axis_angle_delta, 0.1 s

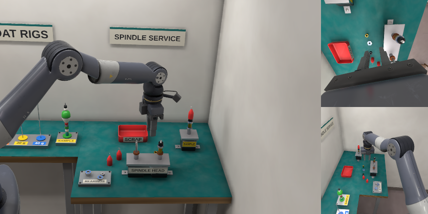R 655 131 141, 0 0 -100, -5 -100 0, 31. Base. Camera 186 -1042 921, 34 81 -48, 93 -36 6

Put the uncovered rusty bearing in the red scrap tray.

position: -3.6 -2.5 2.4; rotation: -0.28 0.96 0.09 0.2; gripper: 3.2
base: 0.0 0.0 0.0
